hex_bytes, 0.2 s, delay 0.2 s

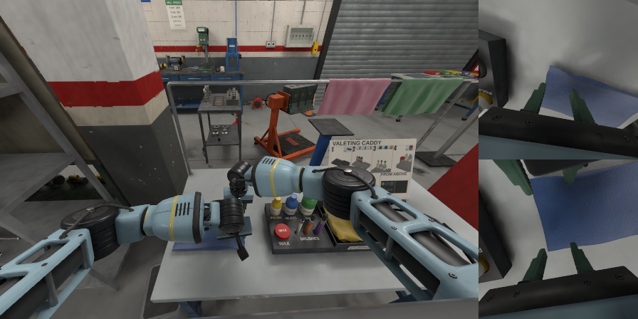R -11 587 400, -7 100 -4, -99 -7 -9, 46. L -13 585 289, 5 98 20, -99 7 -12, 47. Base. Camera 1454, 0 62 79, 100 0 0

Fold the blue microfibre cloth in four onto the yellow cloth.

7FC7F88028008008009347FC7F88038137FF801934800800800
